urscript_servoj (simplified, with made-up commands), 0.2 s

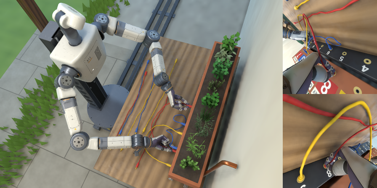R joints 51 49 -66 80 63 -20 -115, 723 -293 42, 98 -10 -15, -2 75 -66, 0, tips 16 45 123, 25 51 125, 7 61 127, -10 42 56, -22 42 51. L joints 64 18 -74 82 21 -43 -62, 725 -17 136, 98 10 -16, 0 84 54, 0, tips 14 -41 124, 23 -46 124, 6 -58 127, -10 -43 56, -22 -42 51. Torso joints 662. Base. Camera 800 -552 1422, -26 35 -90, 91 40 -10
right: servoj([0.8830, 0.8574, -1.1539, 1.3907, 1.0944, -0.3501, -2.0131])
right: rq_move(255)
right: set_thumb([0.016, 0.045, 0.123])
right: set_index([0.025, 0.051, 0.125])
right: set_middle([0.007, 0.061, 0.127])
right: set_ring([-0.010, 0.042, 0.056])
right: set_little([-0.022, 0.042, 0.051])
left: servoj([1.1099, 0.3115, -1.2870, 1.4382, 0.3710, -0.7544, -1.0852])
left: rq_move(255)
left: set_thumb([0.014, -0.041, 0.124])
left: set_index([0.023, -0.046, 0.124])
left: set_middle([0.006, -0.058, 0.127])
left: set_ring([-0.010, -0.043, 0.056])
left: set_little([-0.022, -0.042, 0.051])
set_torso([0.662])
set_base([0.000, 0.000, 0.0000])

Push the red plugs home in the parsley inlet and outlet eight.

right: servoj([0.8879, 0.8553, -1.1459, 1.3901, 1.0824, -0.3519, -2.0048])
right: set_thumb([0.018, 0.062, 0.115])
right: set_index([0.021, 0.041, 0.121])
right: set_middle([0.005, 0.043, 0.119])
right: set_ring([-0.010, 0.043, 0.056])
right: set_little([-0.021, 0.041, 0.051])
left: servoj([1.1119, 0.3097, -1.2840, 1.4321, 0.3646, -0.7602, -1.0832])
left: set_thumb([0.015, -0.049, 0.122])
left: set_index([0.022, -0.045, 0.124])
left: set_middle([0.006, -0.049, 0.123])
left: set_ring([-0.010, -0.042, 0.059])
left: set_little([-0.021, -0.041, 0.053])
set_base([0.000, 0.000, 0.0003])
